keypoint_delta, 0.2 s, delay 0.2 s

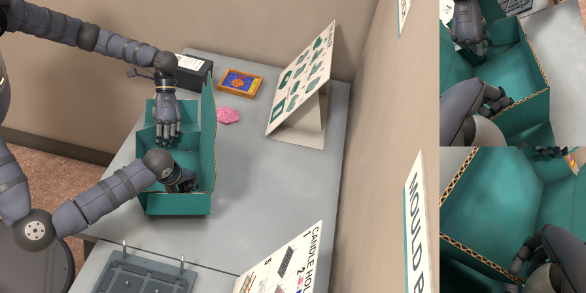R 16 1049 1067, 34 93 -15, 16 11 98, 0, tips 17 34 107, 20 50 106, 7 46 61, -10 43 55, -22 42 51. L -74 1021 1310, -10 99 -4, -26 1 97, 36, tips 15 -22 124, 21 -73 125, 4 -73 125, -12 -73 122, -28 -75 109. Base. Camera 1838, 7 62 78, 99 -11 0

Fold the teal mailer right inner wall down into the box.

R502505498498501500498501500t504512492i501496499m500500502r500499501l501499500 L501514501498500504501500495t500500500i500500500m500500500r500500500l500500500 B500500500
